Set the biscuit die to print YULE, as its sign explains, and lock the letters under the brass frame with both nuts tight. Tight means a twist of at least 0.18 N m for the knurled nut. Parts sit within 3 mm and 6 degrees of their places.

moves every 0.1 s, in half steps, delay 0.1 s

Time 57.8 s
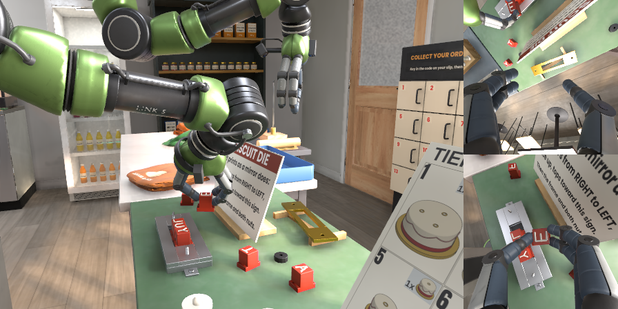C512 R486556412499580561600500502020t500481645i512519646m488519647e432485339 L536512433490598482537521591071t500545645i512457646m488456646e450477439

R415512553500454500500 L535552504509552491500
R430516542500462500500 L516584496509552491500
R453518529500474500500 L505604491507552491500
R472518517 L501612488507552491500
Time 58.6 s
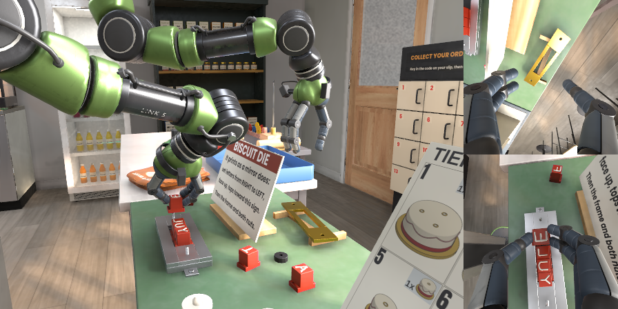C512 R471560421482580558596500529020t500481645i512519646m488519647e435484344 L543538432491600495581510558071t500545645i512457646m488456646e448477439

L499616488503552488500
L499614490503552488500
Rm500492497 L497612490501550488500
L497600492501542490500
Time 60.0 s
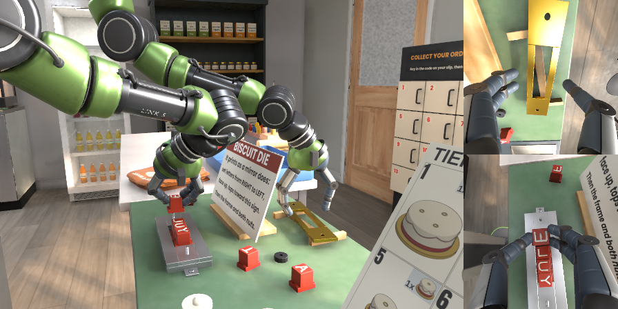C512 R471561421482580558596500529020t500481645i512519646m488518647e435484344 L543570430500600500599500516071t500545645i512457646m488456646e448478439

hold
hold
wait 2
R498502498
R498506498
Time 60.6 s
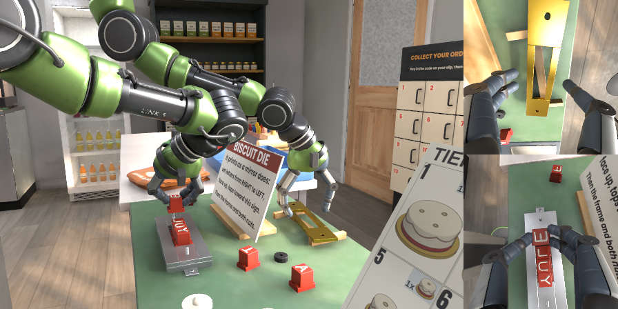C512 R471561421482580558596500529020t500481645i512519646m488518647e435484344 L543571430500600500599500516071t500545645i512457646m488456646e448477439

R498520500
R498532500
R498540498
R500540496
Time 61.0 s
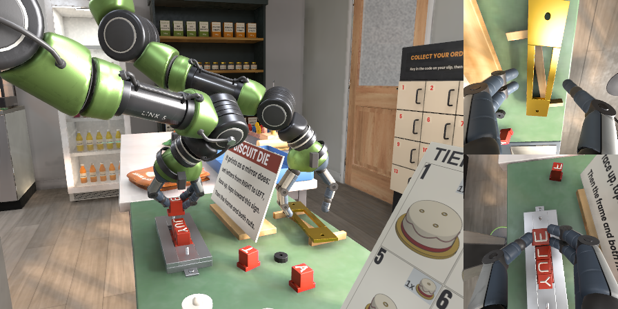C512 R471563421482580558596500530020t500481645i512519646m488518647e436484344 L543571430500600500599500516071t500545645i512457646m488456646e448477439

R500534496
R500524496
R500516498
hold
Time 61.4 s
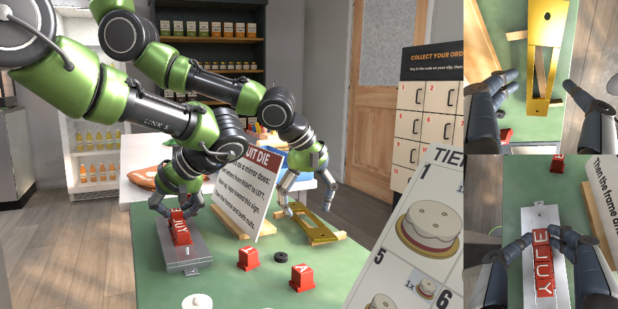C512 R472569421482580558596500530020t500481645i512519646m488518647e439484346 L543571430500600500599500516071t500545645i512457646m488456646e448477439

R498506498
R496504498
R496504498
R498506500
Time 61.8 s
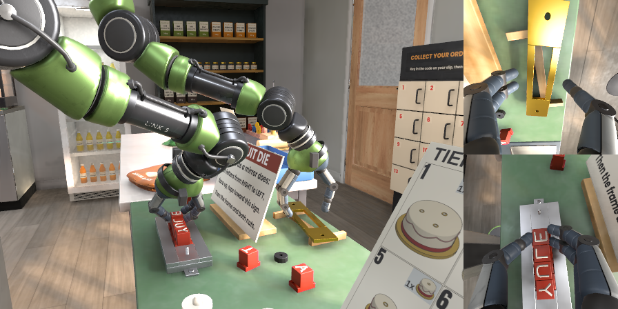C512 R472570421482580558596500529020t500481645i512519646m488518647e439483347 L543571430500600500599500516071t500545645i512457646m488456646e448477439

R498508500
R498508500
R498506500
hold
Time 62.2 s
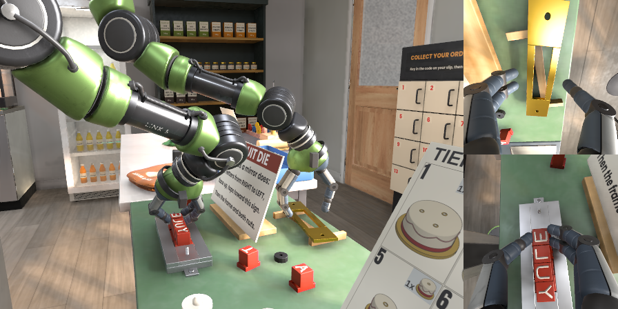C512 R471571421482580558596500529020t500481645i512519646m488518647e440483347 L543571430500600500599500516071t500545645i512457646m488456646e448477439

hold
hold
Rt500506498i500495499m500494498
Rt500502499i500498499m500498499
Rt500499500i500501500m500501500
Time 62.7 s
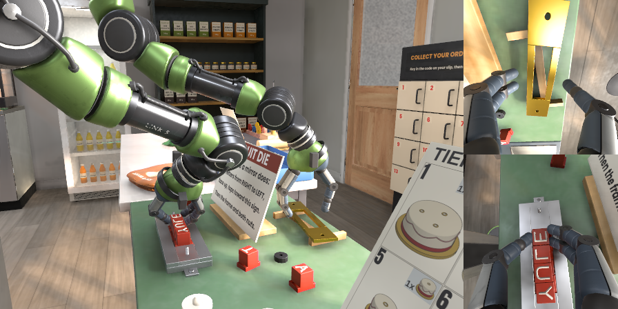C512 R471572421482580558596500530020t500481645i512518646m488518646e440483347 L543571430500600500599500516071t500545645i512457646m488456646e448477439

Rt500498500i500502500m500502500
Rt500497500i500504500m500504500
Rt500496500i500505500m500505500
Rt500494500i500506500m500506500
Ri500505500m500505500
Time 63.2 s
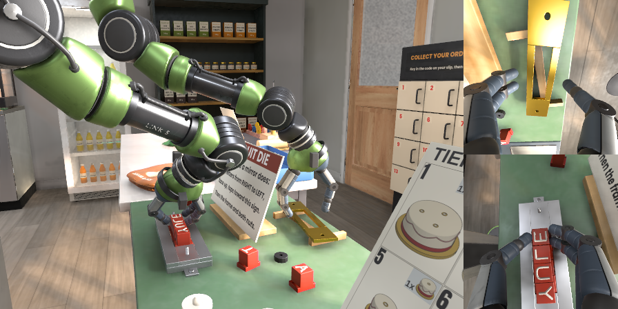C512 R471572421482580558596500529028t500477645i512522646m488522646e440483347 L543571430500600500599500516071t500545645i512457646m488456646e448477439

hold
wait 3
R498498498
R498494498 L498502500
R498488498 L498506500t500499500i500501500m500501500
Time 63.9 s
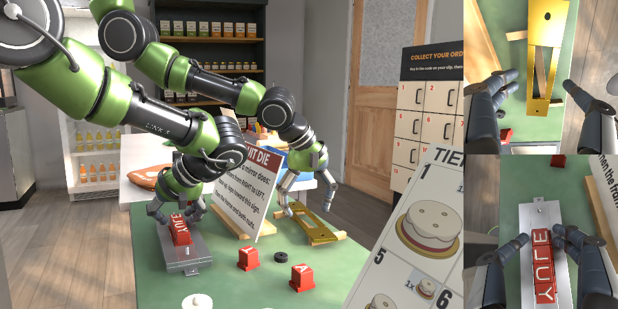C512 R471572421482580558596500529037t500472646i512527646m488527647e440483347 L543571430500600500599500516071t500545645i512457646m488456646e448477439

R500476498 L500516500t500496500i500503500m500503500
R501466494500502500500 L500524498t500498500i500502500m500502500
R510460483500510500500 L498526498t500495500i500504500m500504500
R517458470500520500500 L498522498t500501500i500501500m500501500
